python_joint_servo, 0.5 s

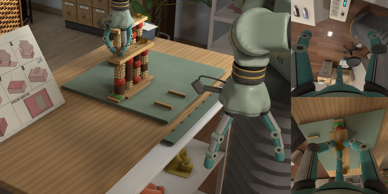R joints 108 59 -108 88 -114 106 -104, 510 -413 199, 0 0 -100, 15 -99 0, 22, tips 0 -19 146, 17 9 146, -16 9 145. L joints -22 126 28 115 -87 93 -81, 390 358 310, 0 0 -100, 0 -100 0, 142, tips 0 82 147, 71 -41 147, -71 -41 147. Torso joints 425. Base. Camera 731 1064 826, -19 -86 -48, -98 19 3
right.servo_j([1.882, 1.027, -1.893, 1.536, -1.993, 1.844, -1.820])
right.gripper.move(0.022)
right.move_thumb(0.000, -0.019, 0.146)
right.move_index(0.017, 0.009, 0.146)
right.move_middle(-0.016, 0.009, 0.145)
left.servo_j([-0.385, 2.203, 0.490, 2.000, -1.512, 1.623, -1.410])
left.gripper.move(0.142)
left.move_thumb(0.000, 0.082, 0.147)
left.move_index(0.071, -0.041, 0.147)
left.move_middle(-0.071, -0.041, 0.147)
torso.move(0.425)
base.move(0.000, 0.000, 0.000)

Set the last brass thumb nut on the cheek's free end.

right.servo_j([1.873, 1.025, -1.891, 1.535, -1.993, 1.837, -1.817])
right.gripper.move(0.007)
right.move_thumb(0.000, -0.006, 0.140)
right.move_index(0.001, 0.000, 0.137)
right.move_middle(-0.001, 0.000, 0.137)
left.servo_j([-0.387, 2.205, 0.491, 1.998, -1.512, 1.623, -1.411])
